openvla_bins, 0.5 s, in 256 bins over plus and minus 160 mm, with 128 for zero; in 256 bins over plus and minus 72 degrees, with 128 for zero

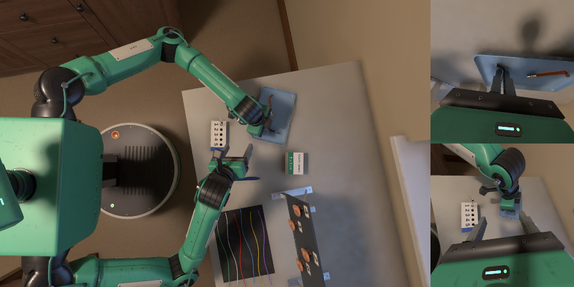R 76 15 870, 39 -59 71, 87 -1 -49, 74. L 205 -61 1045, 46 24 85, 37 -93 6, 6. Camera 1060, 1 -6 -100

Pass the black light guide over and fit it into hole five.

134 131 136 128 128 128 66 115 129 93 108 110 110 1
